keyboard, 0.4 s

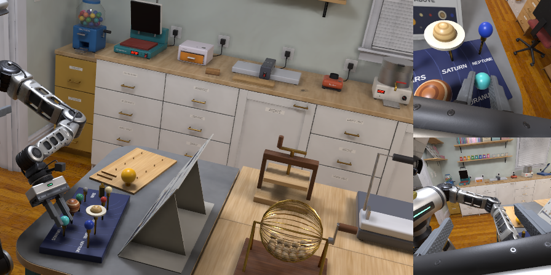R -521 568 1359, 29 7 95, 95 -13 -28, 110. L -296 866 1308, 61 66 -44, -59 0 -81, 25. Camera 1826, 5 39 92, 99 -13 0

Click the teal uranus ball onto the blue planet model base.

L> r13 z15
